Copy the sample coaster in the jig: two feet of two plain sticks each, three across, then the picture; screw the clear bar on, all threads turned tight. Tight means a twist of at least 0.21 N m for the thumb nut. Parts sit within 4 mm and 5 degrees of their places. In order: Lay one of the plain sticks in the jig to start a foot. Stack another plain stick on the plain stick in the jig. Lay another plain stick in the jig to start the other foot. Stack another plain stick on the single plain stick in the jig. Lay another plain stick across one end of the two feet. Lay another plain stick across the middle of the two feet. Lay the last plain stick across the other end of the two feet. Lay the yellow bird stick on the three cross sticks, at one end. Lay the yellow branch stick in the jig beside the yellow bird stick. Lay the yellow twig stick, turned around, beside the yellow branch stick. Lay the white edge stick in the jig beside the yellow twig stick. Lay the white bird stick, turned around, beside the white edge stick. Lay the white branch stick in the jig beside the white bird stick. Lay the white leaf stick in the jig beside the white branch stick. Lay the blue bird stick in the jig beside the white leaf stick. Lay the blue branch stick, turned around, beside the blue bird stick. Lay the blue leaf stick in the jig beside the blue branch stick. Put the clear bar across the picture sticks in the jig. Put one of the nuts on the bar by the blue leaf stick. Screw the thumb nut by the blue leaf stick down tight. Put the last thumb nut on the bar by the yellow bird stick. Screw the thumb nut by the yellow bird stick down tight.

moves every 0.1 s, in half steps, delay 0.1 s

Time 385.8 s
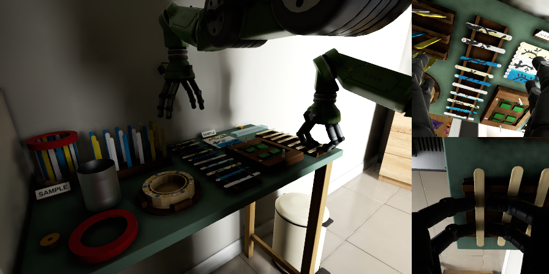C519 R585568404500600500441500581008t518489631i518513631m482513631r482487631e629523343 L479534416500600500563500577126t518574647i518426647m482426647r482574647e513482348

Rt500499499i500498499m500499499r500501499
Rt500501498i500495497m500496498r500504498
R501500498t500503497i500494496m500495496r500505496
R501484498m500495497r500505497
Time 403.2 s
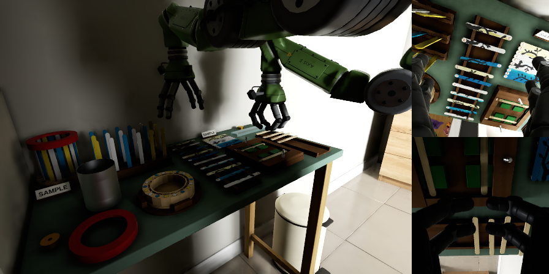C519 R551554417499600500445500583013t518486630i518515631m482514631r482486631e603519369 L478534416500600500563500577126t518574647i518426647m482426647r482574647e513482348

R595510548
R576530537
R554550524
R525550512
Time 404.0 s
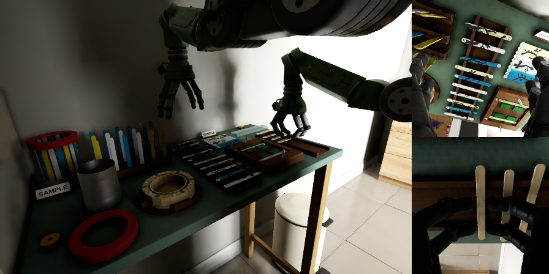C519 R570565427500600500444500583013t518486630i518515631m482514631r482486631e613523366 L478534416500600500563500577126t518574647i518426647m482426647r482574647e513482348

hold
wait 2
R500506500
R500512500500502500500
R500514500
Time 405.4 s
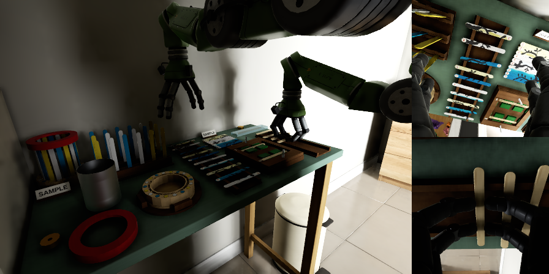C519 R570568427500600500445500583007t518489630i518512631m482512631r482488631e613523365 L478534416500600500563500577126t518574647i518426647m482426647r482574647e513482348

Rt500499499i500498498m500497498r500502498
Rt500501498i500495496m500495496r500505496
R501500498
R501484498r500505497
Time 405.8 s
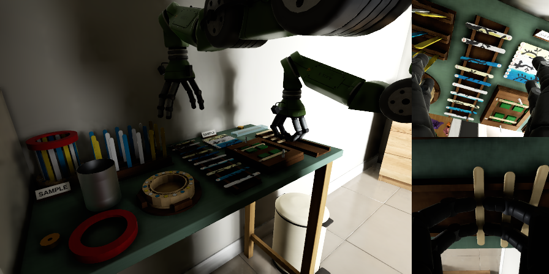C519 R570568427500600500445500583006t518489630i518511630m482510631r482489630e613523365 L478534416500600500563500577126t518574647i518426647m482426647r482574647e513482348

R499462497i500496499
R495442494t500503499m500496498
R482434488
R458450476
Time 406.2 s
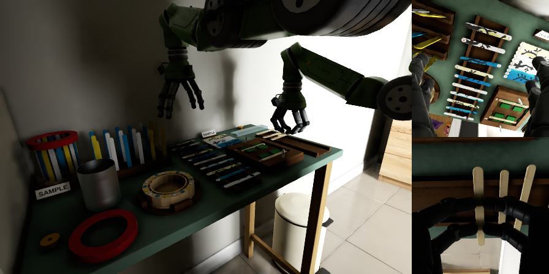C519 R569559427500600500445500583006t518489630i518510630m482510630r482489630e612522366 L479534416500600500563500577126t518574647i518426647m482426647r482574647e513482348

R434474465
R418488456
R411494454500502500500
R410496451
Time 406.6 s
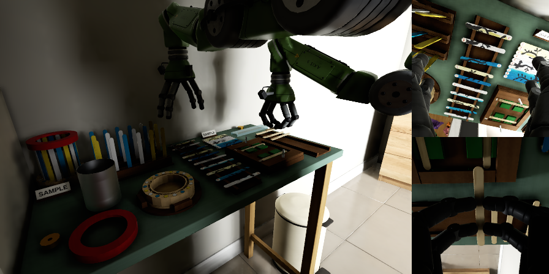C519 R555554420501600500445500583005t518489630i518510631m482510630r482489630e607519369 L478534416500600500563500577126t518574647i518426647m482426647r482574647e513482348

R412496452
R424500458
R439506466499502502500
R464514478
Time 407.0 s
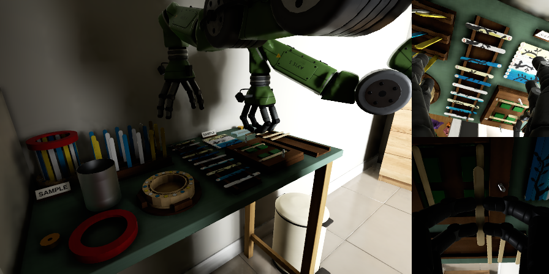C519 R538554411501600500446500584005t518489630i518510631m482510630r482489630e598519370 L478534416500600500563500577126t518574647i518426647m482426647r482574647e513482348

R483518489
R497512498
Re509480497
R503498499
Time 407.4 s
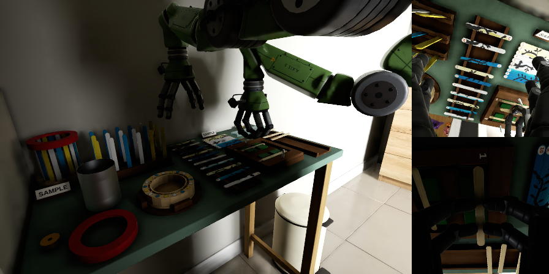C519 R534557409501600500446501584005t518489630i518510631m482510630r482489630e596519370 L478534416500600500563500577126t518574647i518426647m482426647r482574647e513482348

hold
R501502498
R503512499
R503526499500498500500
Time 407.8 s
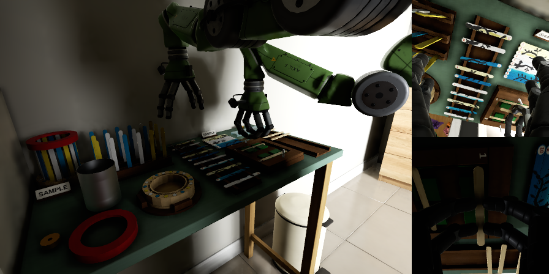C519 R534558409500600500446500584005t518489630i518510631m482510630r482489630e596519370 L478534416500600500563500577126t518574647i518426647m482426647r482574647e513482348

R503528499
R503526499
R503520499
R503514499t500502498i500497498m500497499r500504498
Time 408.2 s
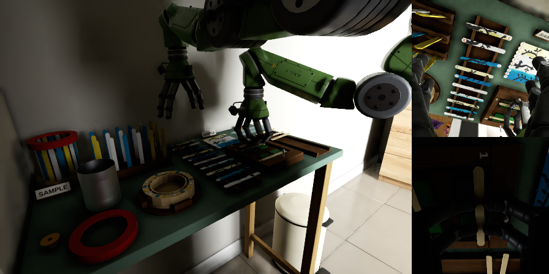C519 R534564409501600500445501584005t518489630i518510631m482510630r482489630e597521369 L478534416500600500563500577126t518574647i518426647m482426647r482574647e513482348

Rt500501499i500499499m500499499r500501499
Rt500499500i500501500m500501500r500499500
R501482498t500498500r500498500
R501464498t500497500i500503500m500503500r500497500
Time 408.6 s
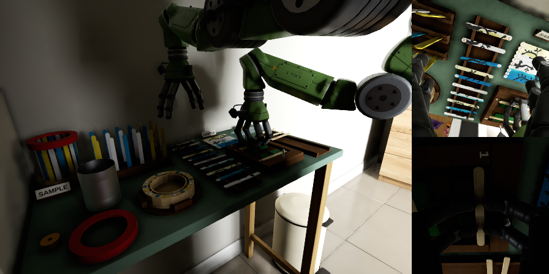C519 R534565409501600500445500584006t518489630i518511630m482511630r482489630e597521369 L478534416500600500563500577126t518574647i518426647m482426647r482574647e513482348

R504446501i500504500m500504500
R511442505500498500500i500503500m500503500
R527456521
R547480537500498500500
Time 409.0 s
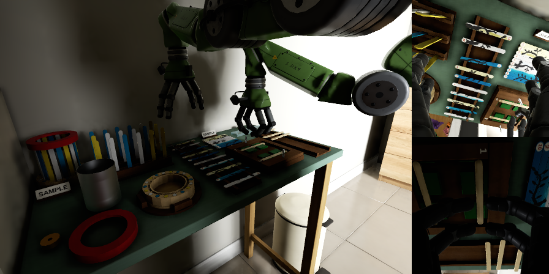C519 R536554410500600500445500583012t518486630i518514631m482514631r482486630e596519370 L478534416500600500563500577126t518574647i518426647m482426647r482574647e513482348

R566496549500498500500
R574502558500498500500
R579504561500498500500
R578506563500498500500
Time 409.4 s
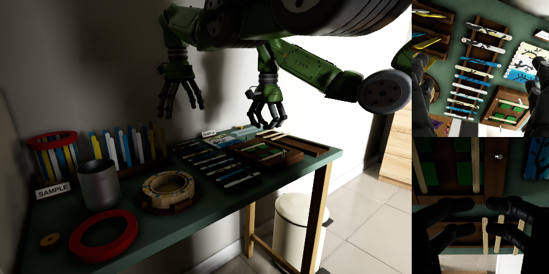C519 R549554421499600500444500583012t518486630i518514631m482514631r482486630e601519371 L478534416500600500563500577126t518574647i518426647m482426647r482574647e513482348

R576510559501496498500
R569514555
R551532539
R530546523
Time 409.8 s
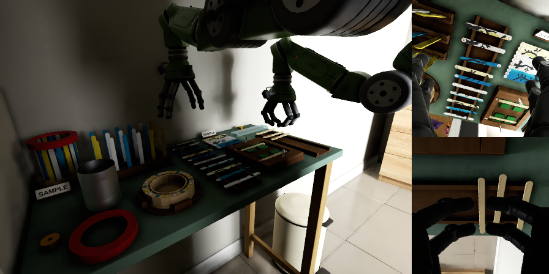C519 R563556431500600499442500582012t518486630i518514631m482514631r482486630e606520374 L478534416500600500563500577126t518574647i518426647m482426647r482574647e513482348

R514546507
R504532501
R501514498
R499504497
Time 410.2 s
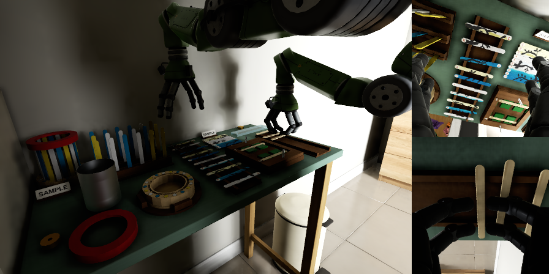C519 R567564435500600500442500582012t518486630i518514631m482514631r482486630e608522373 L478534416500600500563500577126t518574647i518426647m482426647r482574647e513482348

hold
hold
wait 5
R501504498
R500510500
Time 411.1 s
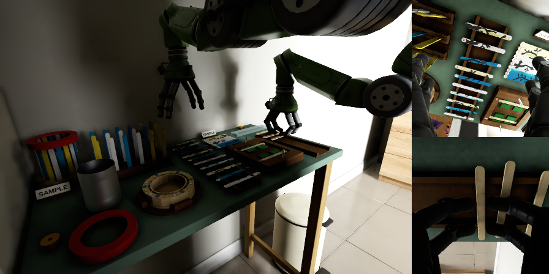C519 R567565435500600500442500582012t518486630i518514631m482514631r482486630e608522373 L478534416500600500563500577126t518574647i518426647m482426647r482574647e513482348

R498512499
R498512499t500503500i500497500m500497500r500502500
Rt500505500i500495500m500495500r500505500
hold
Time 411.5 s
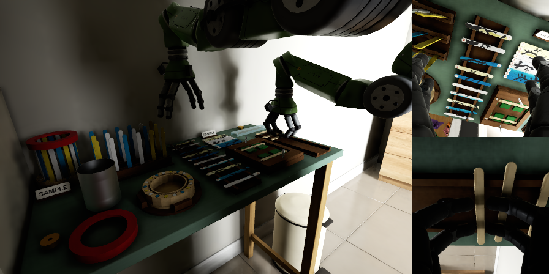C519 R566568435500600500442500582012t518486630i518514631m482514631r482486630e608522372 L478534416500600500563500577126t518574647i518426647m482426647r482574647e513482348

Rt500504500i500495500m500495500r500505500
Rt500499500i500499500m500499500r500501500
Rt500501499i500496498m500496498r500504498
R501498498t500502497i500494496m500494496r500505496
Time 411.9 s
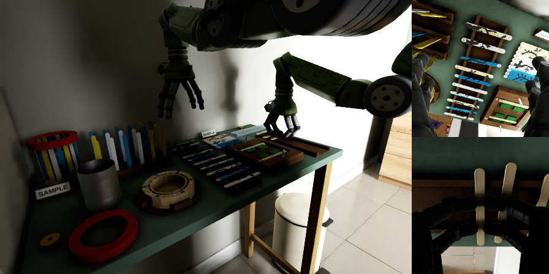C519 R566567435500600500442500582006t518490631i518511631m482511631r482489631e608522372 L479534416500600500563500577126t518574647i518426647m482426647r482574647e513482348

R501482498m500495497
R499460497500498500500i500495497r500505497
R494438491500490500500
R485430480500480500500t500503499
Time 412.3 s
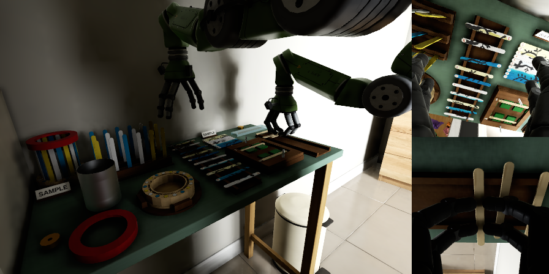C519 R566565435500600500442500582006t518489630i518510631m482510631r482489631e608522373 L478534416500600500563500577126t518574647i518426647m482426647r482574647e513482348

R468450461500462500500
R453478444500444500500
R447494435498434499500
R444496433498432499500
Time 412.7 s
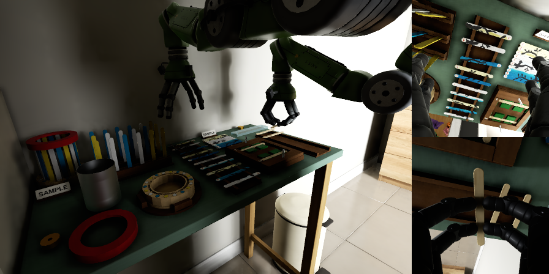C519 R560554428500600501423500564005t518489630i518510631m482510631r482489631e606519372 L479534416500600500563500577126t518574647i518426647m482426647r482574647e513482348

R444498433499432502500
R445498431499430502500
R445496431499430502500
R444496433499432502500
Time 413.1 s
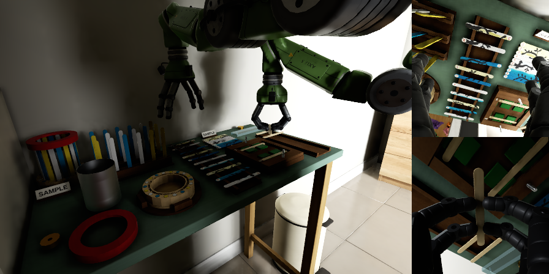C519 R550554416500600500403500526005t518489630i518510631m482510631r482489631e604518368 L478534416500600500563500577126t518574647i518426647m482426647r482574647e513482348

R444498433499432502500
R446498434500432500500
R451500440500438500500
R460502449499448502500
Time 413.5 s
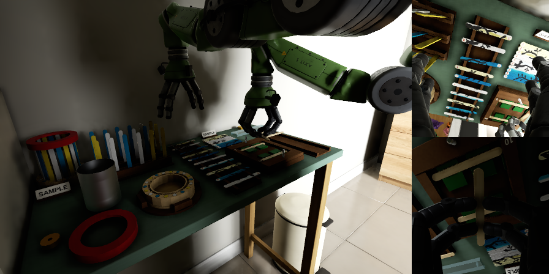C519 R536554400501600500405501470005t518489630i518510631m482510631r482489631e600517365 L478534416500600500563500577126t518574647i518426647m482426647r482574647e513482348

R475514466499466502500
R488520482499484502500
R497514493
R501504498
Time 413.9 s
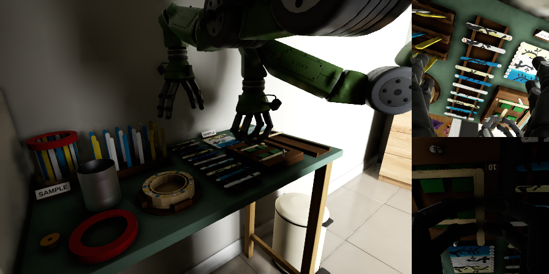C519 R530556393500600500416500446005t518489630i518510631m482510631r482489631e597517364 L478534416500600500563500577126t518574647i518426647m482426647r482574647e513482348

hold
hold
R503514499500500500500
R504528501500498500500
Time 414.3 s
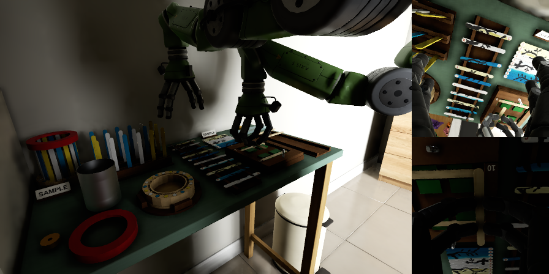C519 R530557393500600500416500446005t518489630i518510631m482510631r482489631e598518364 L478534416500600500563500577126t518574647i518426647m482426647r482574647e513482348

R504532501
R504526498
R502520497
R501514498t500502499i500497499m500496498r500504498
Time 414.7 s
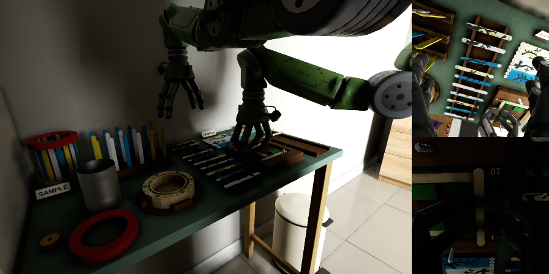C519 R530563393500600500416500445005t518489630i518510631m482510631r482489631e599519364 L478534416500600500563500577126t518574647i518426647m482426647r482574647e513482348

Rt500501499i500499499m500499499r500501499
Rt500499500i500501500m500501500r500499500
Rt500498500i500502500m500502500r500498500
Rt500497500i500503500m500503500r500497500
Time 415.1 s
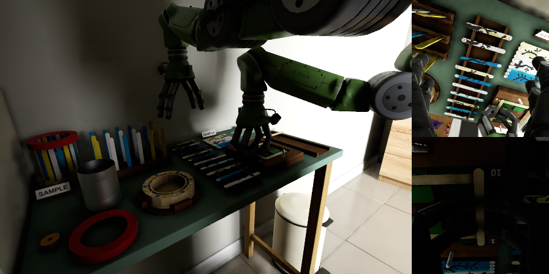C519 R530565393500600500416500445006t518489630i518511630m482511631r482489631e599520363 L478534416500600500563500577126t518574647i518426647m482426647r482574647e513482348

Ri500503500m500504500
hold
hold
R503496499i500501500
R503480499
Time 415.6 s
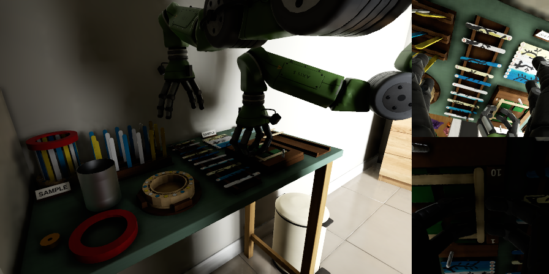C519 R530565393500600500416500445012t518486630i518514631m482515631r482486631e599520363 L478534416500600500563500577126t518574647i518426647m482426647r482574647e513482348

R503460499
R504444505500506500500
R510440514500514500500
R522458532500532500500
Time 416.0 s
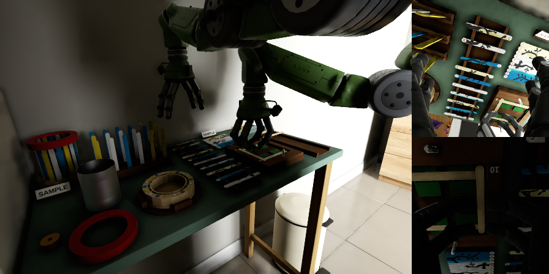C519 R531558393500600500416500446013t518486630i518514631m482515631r482486631e598518364 L478534416500600500563500577126t518574647i518426647m482426647r482574647e513482348

R535484548500548500500
R545500562498560499500
R548504569498566499500
R546504570501570498500
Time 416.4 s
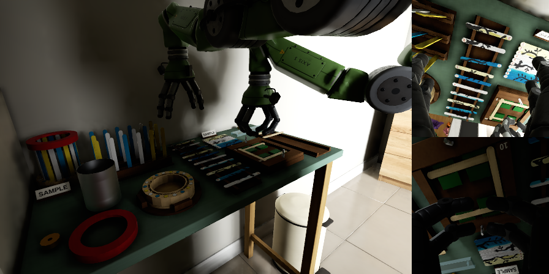C519 R535553401499600500405499469013t518486630i518514631m482515631r482486631e600517366 L478534416500600500563500577126t518574647i518426647m482426647r482574647e513482348

R546502570501570498500
R548502569501568498500
R548502569501568498500
R548502569503568499500
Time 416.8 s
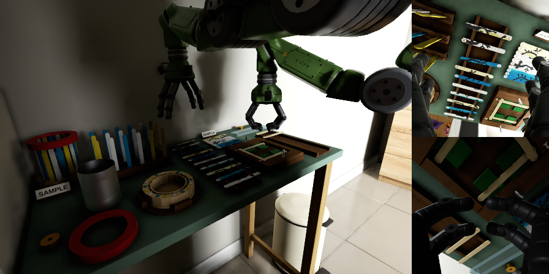C519 R546554417500600499403500524013t518486630i518514631m482515631r482486631e601518371 L478534416500600500563500577126t518574647i518426647m482426647r482574647e513482348

R546502570503568499500
R548504569501568498500
R544508564500566500500
R534528550500552500500
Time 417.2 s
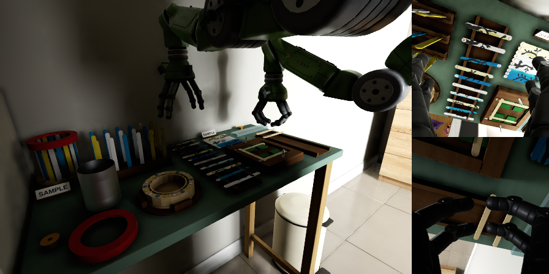C519 R556555432500600500426500567013t518486630i518514631m482515631r482486631e602519376 L478534416500600500563500577126t518574647i518426647m482426647r482574647e513482348

R524546536503534499500
R513548516503518499500
R505534503
R501518496
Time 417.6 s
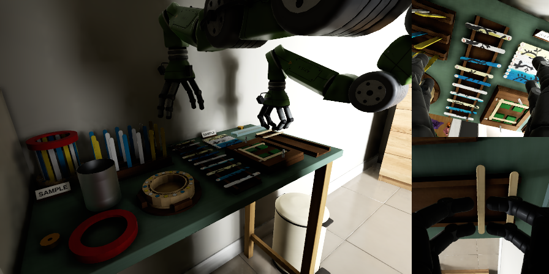C519 R561562440500600500448500585013t518486630i518514631m482515631r482486631e604520379 L479534416500600500563500577126t518574647i518426647m482426647r482574647e513482348

hold
hold
Re501484503
hold
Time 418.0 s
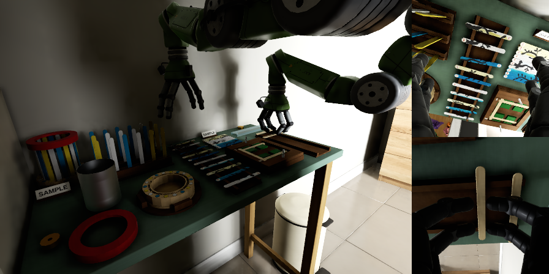C519 R561565440500600500448500585013t518486630i518514631m482515631r482486631e604520378 L478534416500600500563500577126t518574647i518426647m482426647r482574647e513482348

hold
R500504500
R500512500
R500514500
R500510500t500503500i500497500m500497500r500503500
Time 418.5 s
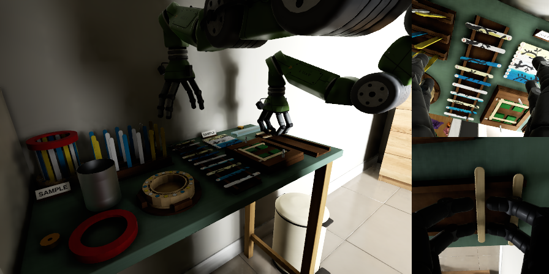C519 R561567440500600500448500585013t518486630i518514631m482515631r482486631e604521378 L478534416500600500563500577126t518574647i518426647m482426647r482574647e513482348

R500504500t500505500i500495500m500495500r500505500
Ri500495500m500495500r500505500
Rt500504500i500495500m500495500r500505500
R501500498t500499500i500499499m500499499r500501499
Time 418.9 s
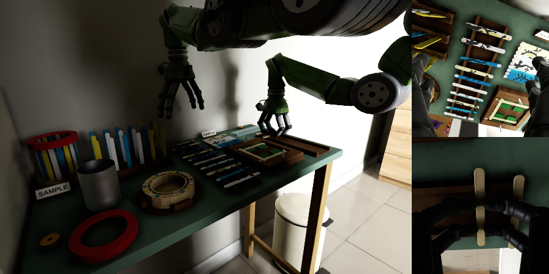C519 R561568440500600500448500585006t518489630i518511631m482512631r482489631e604521378 L478534416500600500563500577126t518574647i518426647m482426647r482574647e513482348

Rt500501498i500495497m500496497r500504497
R501498498t500502497i500494496m500495496r500505496
R501480498t500502498i500495497m500495497r500505497
R499458497500498500500
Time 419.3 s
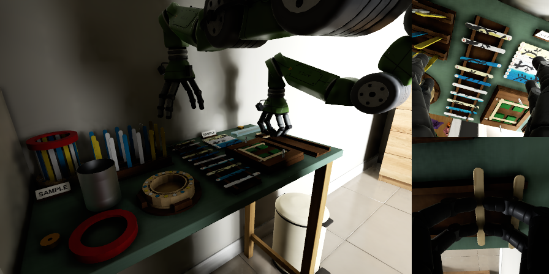C519 R561567440500600500448500585006t518489630i518511630m482511630r482489630e604521378 L478534416500600500563500577126t518574647i518426647m482426647r482574647e513482348

R496438488500488500500
R491432477498476499500
R481450460500458500500
R472478445500440500500
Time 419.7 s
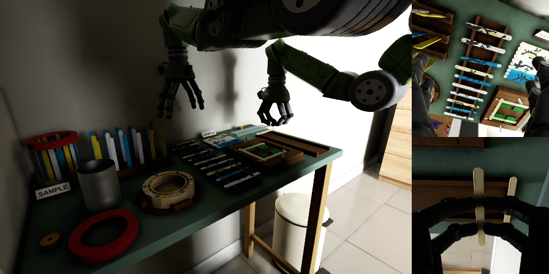C519 R560555438500600500438500579006t518489630i518511630m482511630r482489630e603519379 L479534416500600500563500577126t518574647i518426647m482426647r482574647e513482348

R469494435498432499500
R469498435498430499500
R469498435500430500500
R470498434499428502500
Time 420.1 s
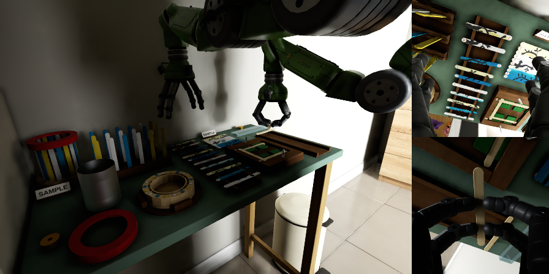C519 R553554425500600500409500541006t518489630i518511630m482511630r482489630e603519373 L478534416500600500563500577126t518574647i518426647m482426647r482574647e513482348

R470498434499428502500
R471498436498430499500
R471498436498430499500
R471498436499430502500
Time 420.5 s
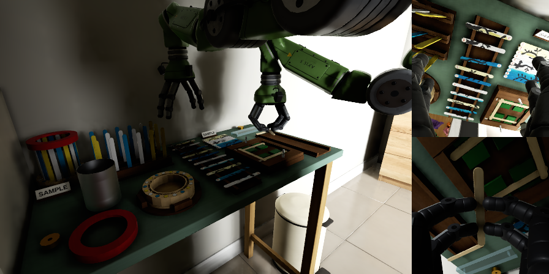C519 R547554412501600500400501491006t518489630i518511630m482511630r482489630e604519368 L478534416500600500563500577126t518574647i518426647m482426647r482574647e513482348

R473500440499436502500
R476504450500446500500
R484512467500464500500
R492522483499482502500
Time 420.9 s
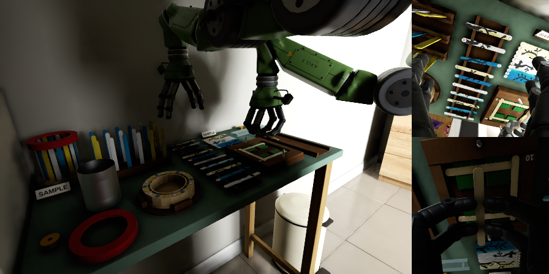C519 R541554401500600500413500450006t518489630i518511630m482511630r482489630e604518364 L478534416500600500563500577126t518574647i518426647m482426647r482574647e513482348

R499516494499494502500
hold
hold
hold
R502514497
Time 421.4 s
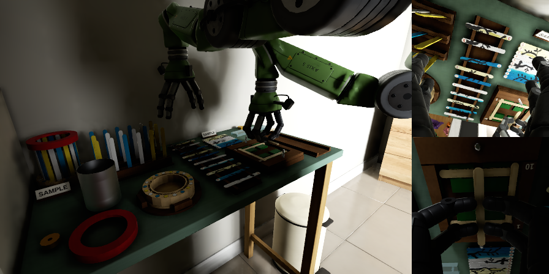C519 R540557400500600500416500446006t518489630i518511630m482511630r482489630e604519364 L478534416500600500563500577126t518574647i518426647m482426647r482574647e513482348

R501530498
R501534498
R500528500
R501520498
